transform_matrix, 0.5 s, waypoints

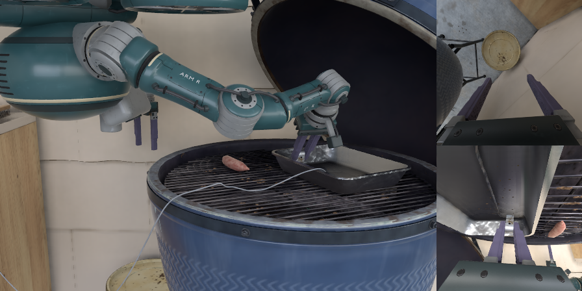R 444 -292 879, 32 55 -77, -87 49 -1, 17. L 362 260 826, 0 0 -100, 0 100 0, 80. Camera -412 -945 1142, 65 72 -22, 74 -67 0
right matrix: -0.374 -0.869 0.323 0.444 -0.670 0.494 0.554 -0.292 -0.641 -0.009 -0.767 0.879; gripper: 0.017
left matrix: -1.000 0.000 0.000 0.362 0.000 1.000 0.000 0.260 0.000 0.000 -1.000 0.826; gripper: 0.080

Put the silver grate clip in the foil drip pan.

right matrix: -0.374 -0.868 0.326 0.444 -0.671 0.496 0.551 -0.292 -0.640 -0.012 -0.769 0.873; gripper: 0.029
